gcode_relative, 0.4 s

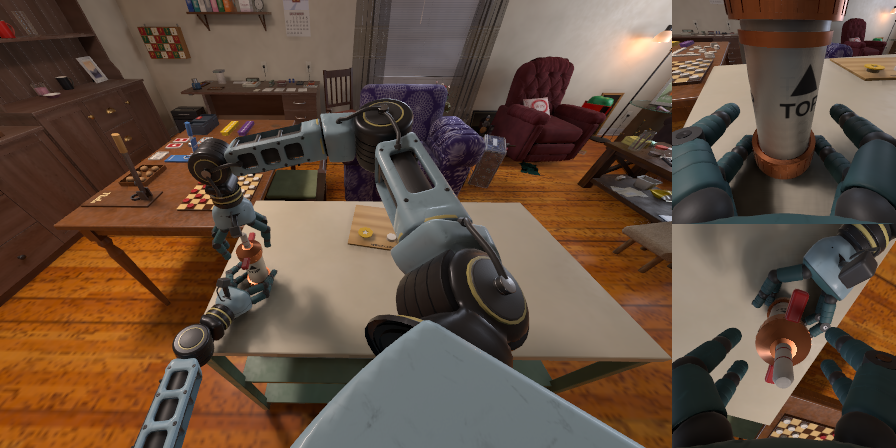R 508 -239 157, 0 0 -100, 49 87 0, 78, tips 19 -48 131, 19 47 131, -19 47 131, -19 -47 131. L 507 -237 33, 31 -93 -17, -95 -31 0, 85, tips 19 51 131, 19 -50 131, -19 -37 132, -19 37 132. Base. Head -53 42. Camera 104 -69 572, 44 -59 -68, -80 -60 0

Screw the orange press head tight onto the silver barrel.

T1 G91 G1 X-21.0 Y-3.0 Z69.5 A0.0 B0.0 C0.0 S79.9
T2 G91 G1 X0.0 Y0.0 Z0.0 A0.0 B0.0 C0.0 S88.2
T2 M100 (middle) 0.0 -11.7 2.5
T2 M100 (ring) 0.0 12.0 2.5
